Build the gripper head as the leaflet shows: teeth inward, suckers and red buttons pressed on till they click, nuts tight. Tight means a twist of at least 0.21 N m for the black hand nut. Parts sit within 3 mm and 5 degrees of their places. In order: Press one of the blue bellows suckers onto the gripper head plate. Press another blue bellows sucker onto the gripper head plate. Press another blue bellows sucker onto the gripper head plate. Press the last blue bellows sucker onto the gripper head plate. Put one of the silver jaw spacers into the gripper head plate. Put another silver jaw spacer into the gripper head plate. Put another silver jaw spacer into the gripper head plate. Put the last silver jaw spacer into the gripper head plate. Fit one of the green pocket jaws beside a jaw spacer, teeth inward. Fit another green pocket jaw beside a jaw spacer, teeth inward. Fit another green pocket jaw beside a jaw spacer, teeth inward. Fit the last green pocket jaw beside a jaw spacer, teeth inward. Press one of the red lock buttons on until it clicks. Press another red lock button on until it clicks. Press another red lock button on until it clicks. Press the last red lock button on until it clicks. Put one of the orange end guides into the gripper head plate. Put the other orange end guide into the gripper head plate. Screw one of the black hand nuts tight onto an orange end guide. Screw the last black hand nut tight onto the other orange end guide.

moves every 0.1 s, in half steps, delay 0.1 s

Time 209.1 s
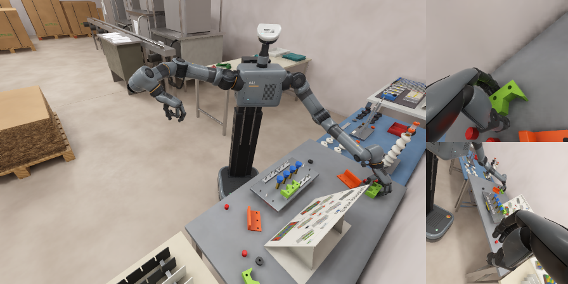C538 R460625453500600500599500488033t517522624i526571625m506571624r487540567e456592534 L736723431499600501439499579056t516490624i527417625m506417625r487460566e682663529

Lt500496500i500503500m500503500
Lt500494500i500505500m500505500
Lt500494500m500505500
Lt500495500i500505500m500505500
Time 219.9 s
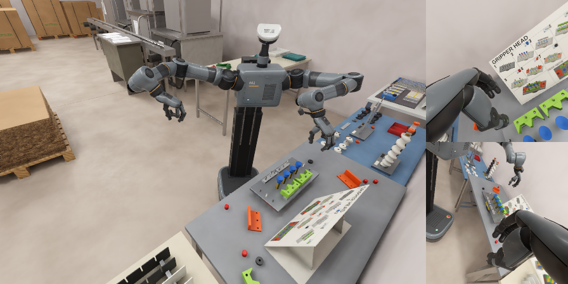C538 R460625453500600500599500488033t517522624i526571625m506571624r487540567e456592534 L631642434497600500437498578047t517485624i526422624m506422625r487460566e691596508

L502432500
L500456500
hold
hold
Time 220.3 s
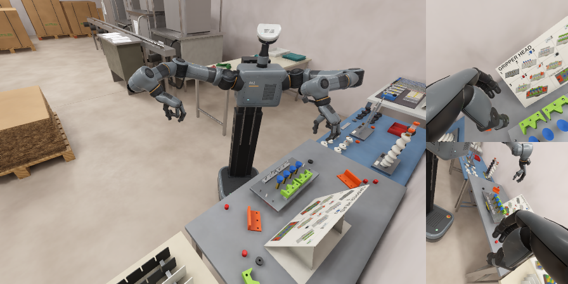C538 R459625453500600500599500488033t517522624i526571625m506571624r487540567e456592534 L631632435498600500437498578047t517485624i526422624m506422625r487460566e690592509

hold
hold
hold
B500500495
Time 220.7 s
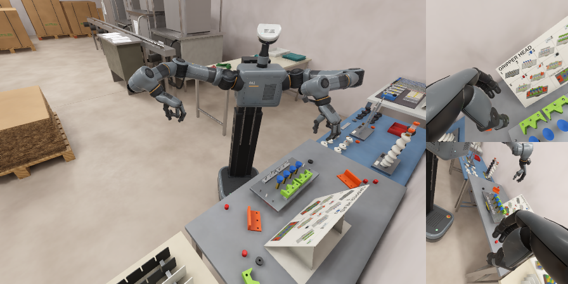C538 R459625453500600500599500488033t517522624i526571625m506571624r487540567e456592534 L631633434498600500437498578047t517485624i526422624m506422625r487460566e690592509

B500500486
B500500473
R496500502 B500500463
L494498502 B500500454
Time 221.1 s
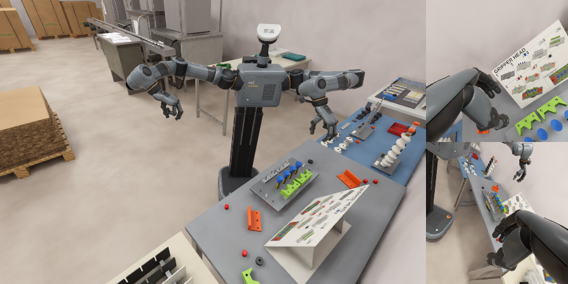C538 R452625461500600500598500482033t517522624i526571625m506571624r487540567e454592542 L622633431497600500442498582047t517485624i526422624m506422625r487460566e686592502

R496500504 B500500446
B500500438
R500500502 B500500432
R500500502 L500500500 B500500427
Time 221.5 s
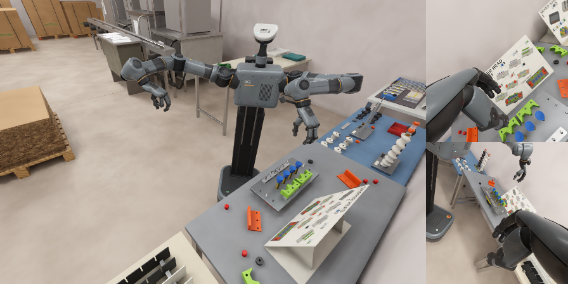C538 R432625489500600500592500462033t517522624i526571625m506571624r487540567e451592565 L592633425498600501460498592047t517485624i526422624m506422625r487460566e671592484

B500500422
B500500419
L498498502 B500500418
R500500502 B500500418
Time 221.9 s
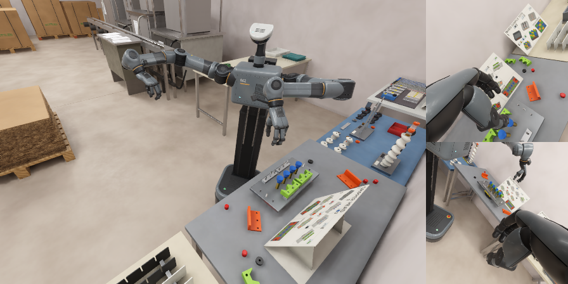C538 R418625522500600500583500444033t517522624i526571625m506571624r487540567e453591595 L561633426498600501480498598047t517485624i526422624m506422625r487460566e648592464

B500500419
B500500422
L502500500 B500500427
B500500433
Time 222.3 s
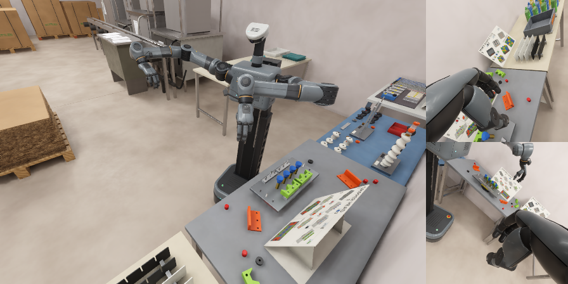C538 R411625561500600499567499426033t517522624i526571625m506571624r487540567e462591623 L528632434498600502503498600047t517485624i526422624m506422625r487460566e621592451

B500500439
R502498498 B500500447
L504500498 B500500455
B500500465
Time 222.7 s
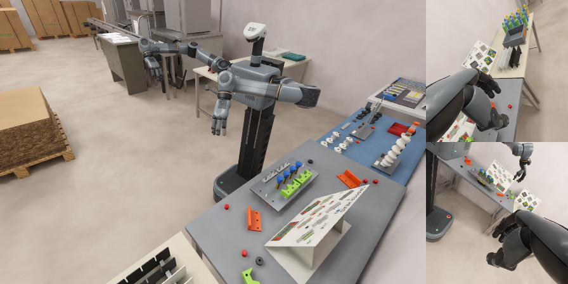C538 R411625590500600499553499415033t517522624i526571625m506571624r487540567e472591642 L505632445499600502521498598047t517485624i526422624m506422625r487460566e601592446

R502500496 B500500475
L502500498 B500500485
R500500494 L504500496 B501500495
B505500500
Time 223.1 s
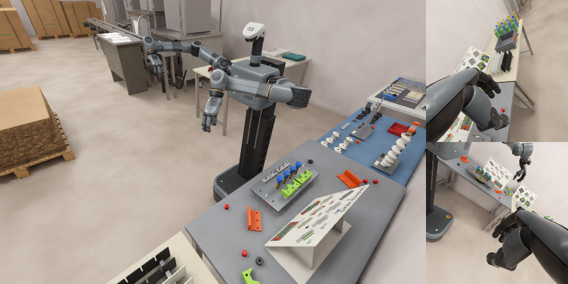C538 R412625597500600499550499413033t517522624i526571625m506571624r487540567e475592647 L500632448499600502525499597047t517485624i526422624m506422625r487460566e595592445

B513500501
L496502498 B522500501
B531500501
B539500500
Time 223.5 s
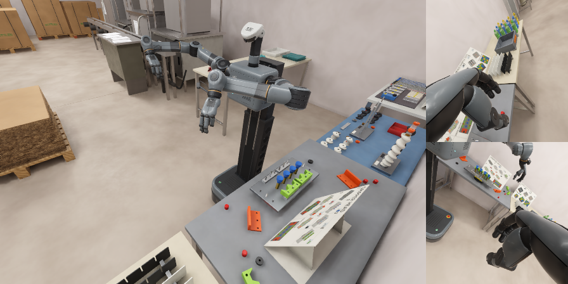C538 R404625589500600499550500413033t517522624i526571625m506571624r487540567e468592641 L492632441498600502524499597047t517485624i526422624m506422625r487460566e589592439

B545500500
B551500500
B557500500
B562500500
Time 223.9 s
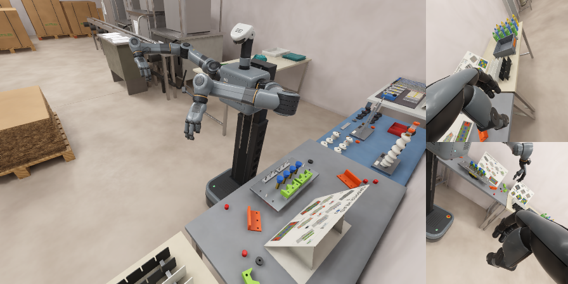C538 R389625577500600499550500413033t517522624i526571625m506571624r487540567e452592627 L477632428499600502524499597047t517485624i526422624m506422625r487460566e572592426

B565500500
B568500500
B570500500
B570500500
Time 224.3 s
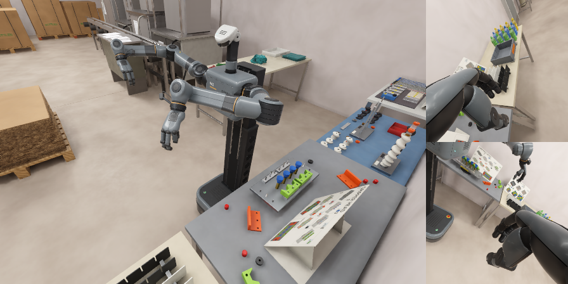C538 R367625558500600500550500413033t517522624i526571625m506571624r487540567e429592609 L455632409499600502524498597047t517485624i526422624m506422625r487460566e550592407

B569500500
B567500500
B565500500
B561500500
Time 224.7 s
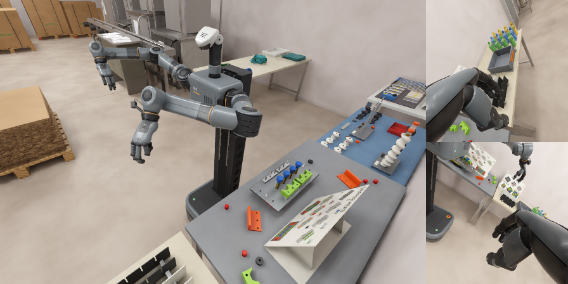C538 R342625537500600500550500413033t517522624i526571625m506571624r487540567e407592590 L430633388499600502524498597047t517485624i526422624m506422625r487460566e527592388

B556500501
B550500501
B544500500
B537500500
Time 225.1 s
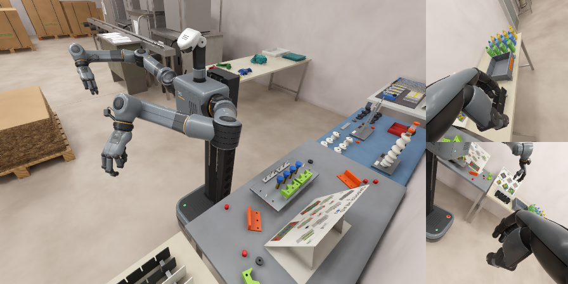C538 R327626524500600500550500413033t517522624i526571625m506571624r487540567e390592576 L415633376499600502524498597047t517485624i526422624m506422625r487460566e511592374

B529500500
B521500500
B513500500
B505500501
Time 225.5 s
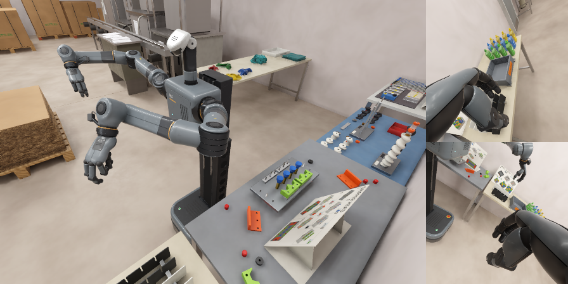C538 R319626518500600500550500413033t517522624i526571625m506571624r487540567e383592570 L408633370499600502524498597047t517485624i526422624m506422625r487460566e503592368

B500500508
B499500519
L504498500 B500500533
R500500492 L502502494 B500500545
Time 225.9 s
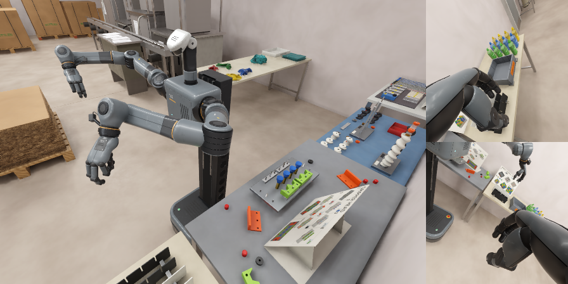C538 R319625511500600499554499416033t517522624i526571625m506571624r487540567e379592564 L415632367499600502520499598047t517485624i526422624m506422625r487460566e509592369

B500500556
B500500564
L504500500 B500500570
L504498502 B500500574
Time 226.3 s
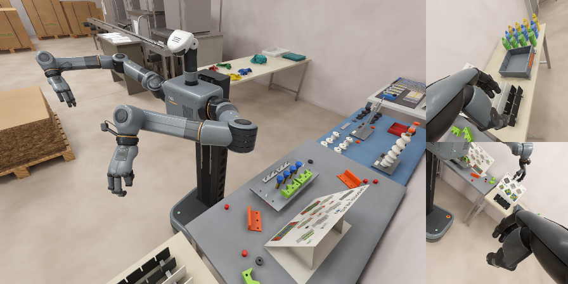C538 R319625474500600500571500429033t517522624i526571625m506571624r487540567e368592544 L443633354498600502499498600047t517485624i526422624m506422625r487460566e532592375

R502498500 B500500577
L502500500 B500500579
L502500498 B500500578
B500500575
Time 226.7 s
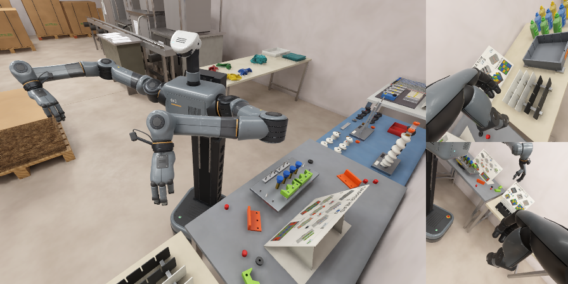C538 R329625436500600500585500447033t517522624i526571625m506571624r487540567e360592515 L477633348498600501476498597047t517485624i526422624m506422625r487460566e559592389

B500500570
B500500563
L498498502 B500500554
R498500502 B500500543
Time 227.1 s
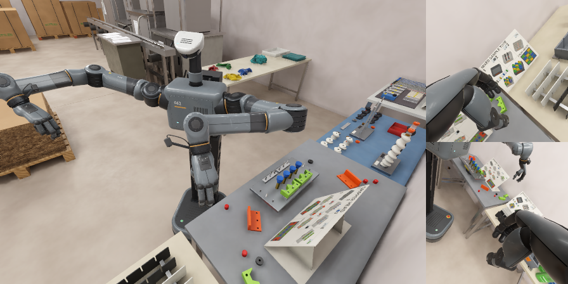C538 R341625411500600500592500462033t517522624i526571625m506571624r487540567e358592490 L501632348498600501460498592047t517485624i526422624m506422625r487460566e577592405

L496500502 B500500531
R496500504 L496500502 B500500519
B500500508
R496500504 L496498500
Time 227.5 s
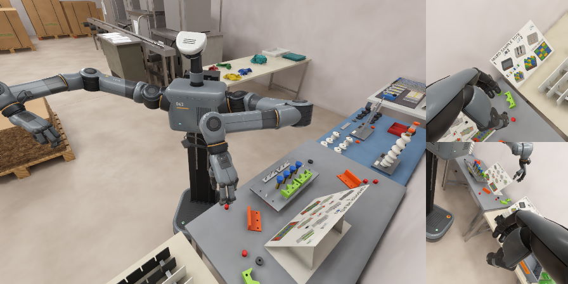C538 R346625402500600500595500468033t517522624i526571625m506571624r487540567e359592482 L510633349498600501454498589047t517485624i526422624m506422625r487460566e583592411

hold
hold
R502500500
hold
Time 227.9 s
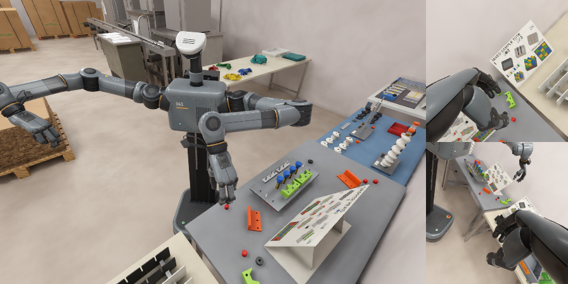C538 R346625402500600500595500468033t517522624i526571625m506571624r487540567e359592482 L510632349498600501454498589047t517485624i526422624m506422625r487460566e582592410

hold
L500500502
hold
hold
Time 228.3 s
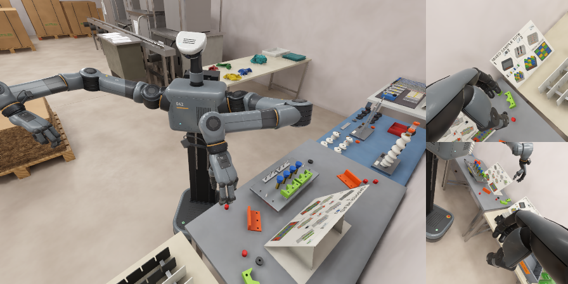C538 R346625403500600500595500468033t517522624i526571625m506571624r487540567e359592482 L510632349498600501454498589047t517485624i526422624m506422625r487460566e583592410

hold
L502500498
L502498496502504498500
L504496490506508496500
L506496486510512494500
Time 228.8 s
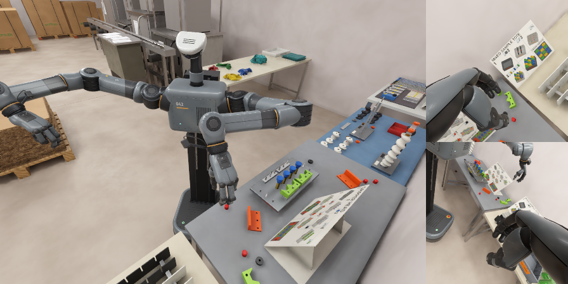C538 R346625403500600500595500468033t517522624i526571625m506571624r487540567e359592482 L510632348499600503457497590047t517485624i526422624m506422625r487460566e582592410

L510494480512516494500e494506494
L515492476514520492500e496510494
L519492472518526492500e496508494
L521490470520530492500e492506492
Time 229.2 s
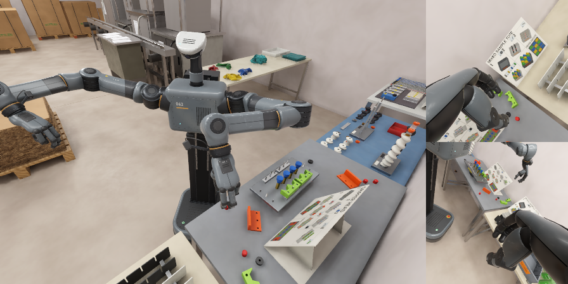C538 R346625403500600500595500468033t517522624i526571625m506571624r487540567e359592482 L513631344506599514471489595047t517485624i526422624m506422625r487460566e581593409

L523490468520534494500e492508492
L527490467520538496500e492510492
L529488465520542498500e492508492
L533488463520546500500e490510490
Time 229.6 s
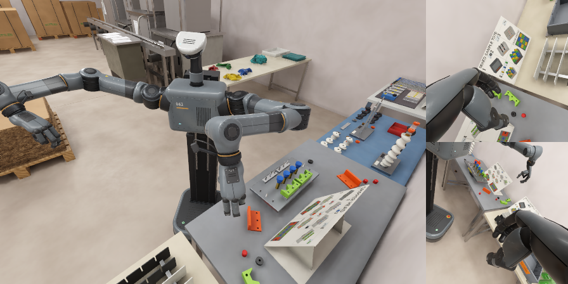C538 R346625403500600500595500468033t517522624i526571625m506571624r487540567e359592482 L518629338513596525493476597047t517485624i526422624m506422625r487460566e579595407

L535490463518548502500e490512490
L537494465516550504500e490514490
L539494465512552508500e492510492
L541498465510554510500e490514490
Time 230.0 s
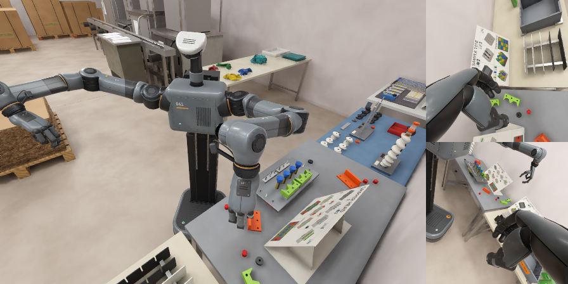C538 R346625403500600500595500468033t517522624i526571625m506571624r487540567e359592482 L526627330521593531528464589047t517485624i526422624m506422625r487460566e577597405

L541500465506552512500
L539504467502550514500
L539508469498548514500
L537510471496546514500
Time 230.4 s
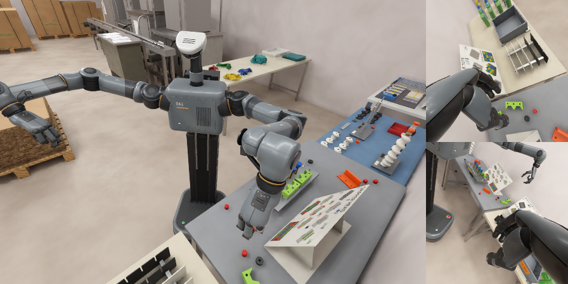C538 R346625403500600500595500468033t517522624i526571625m506571624r487540567e359591483 L536628322523594525566466567047t517485624i526422624m506422625r487460566e575600403

L533510473492542516500
L531512477490536516500
L526512481490532514500
L522510482492528512500
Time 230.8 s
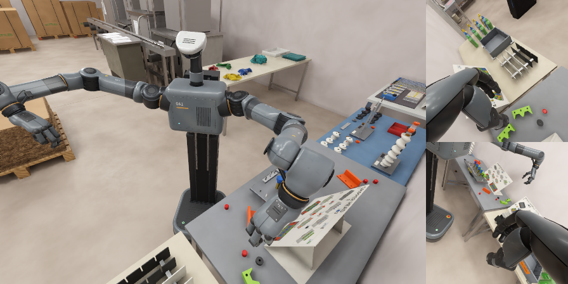C538 R346625403500600500595500468033t517522624i526571625m506571624r487540567e359591482 L542630316517598513585479548047t517485624i526422624m506422625r487460566e574602402

L518510484492522508500
L514508488492516506500
L510508492494510506500
L506504496498506504500
